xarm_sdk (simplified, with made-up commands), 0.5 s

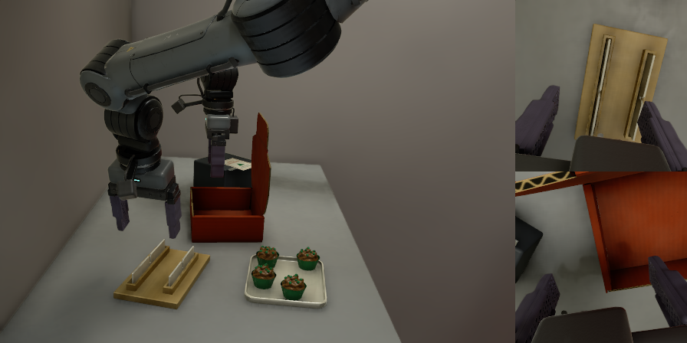R 506 -74 113, 0 0 -100, -44 90 0, 94. L 489 265 100, 3 -26 -97, -99 -11 0, 83. Base. Camera 71 1015 475, 28 -91 -30, -95 -31 6
right.set_servo_cartesian([505.8, -74.0, 112.6, 179.9, -0.1, -153.7])
right.set_gripper_position(850)
left.set_servo_cartesian([489.3, 264.8, 99.9, 180.0, -15.1, -83.8])
left.set_gripper_position(750)
base.move(0.0, 0.0, 0.0)

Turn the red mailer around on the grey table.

right.set_servo_cartesian([504.8, -73.9, 98.0, 180.4, 0.3, -153.7])
right.set_gripper_position(289)
left.set_servo_cartesian([488.8, 264.4, 85.6, 180.0, -15.0, -83.8])
left.set_gripper_position(237)
base.move(0.0, -0.2, 0.0)
